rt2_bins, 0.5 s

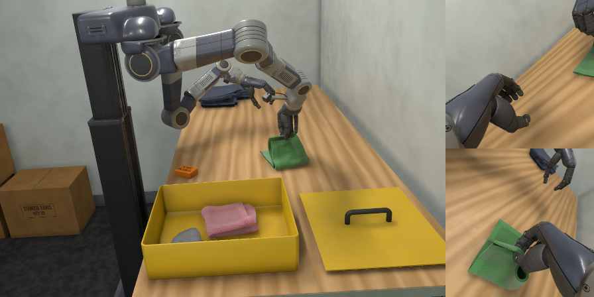R 499 18 100, 2 -8 -100, -19 98 -8, 2, tips 17 41 122, 21 59 125, 4 58 124, -13 54 122, -27 56 109. L 450 323 140, 33 -7 -94, -92 20 -34, 40, tips 14 -19 124, 21 -75 125, 4 -74 125, -13 -75 122, -28 -77 109. Base. Camera 325 -1381 639, -4 93 -38, 100 1 -8

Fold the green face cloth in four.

0 124 150 118 115 126 128 255 128 128 128 128 128 128 128 128 128 128 128 128 128 128 128 128 128 128 128 128 128 148 128 128 128 128 128 128 128 128 128 128 128 128 128 128 128 128 128 128
